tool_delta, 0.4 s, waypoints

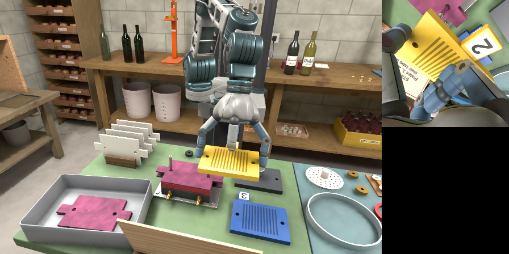R 103 344 481, -8 94 -32, 97 0 -24, 137, tips 0 -79 159, -23 0 97, 0 77 157, 14 0 130. Base. Camera 510, 0 48 88, 100 -1 0

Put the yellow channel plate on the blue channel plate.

R483586537500499500485t500509501i499500501m500484501r502500498 B500500500
